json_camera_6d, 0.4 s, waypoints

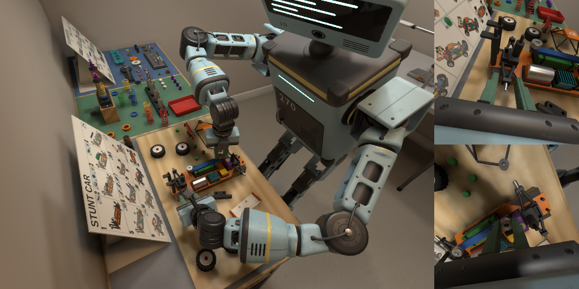R 13 39 839, -4 68 73, 99 -8 12, 21. L -100 178 761, -42 -20 88, 88 -32 35, 30. Base. Camera 742, 4 -68 -73
{"right": {"position": [0.013, 0.039, 0.839], "rotation": [-0.139, -0.731, 0.668, 0.989, -0.076, 0.123], "gripper": 0.021}, "left": {"position": [-0.100, 0.178, 0.761], "rotation": [-0.215, -0.926, -0.311, 0.881, -0.321, 0.347], "gripper": 0.030}, "base": [0.000, 0.000, 0.000]}

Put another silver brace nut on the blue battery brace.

{"right": {"position": [0.013, 0.040, 0.840], "rotation": [-0.139, -0.731, 0.668, 0.990, -0.076, 0.122], "gripper": 0.000}, "left": {"position": [-0.101, 0.179, 0.760], "rotation": [-0.215, -0.926, -0.311, 0.881, -0.321, 0.348], "gripper": 0.000}, "base": [0.000, 0.000, 0.000]}
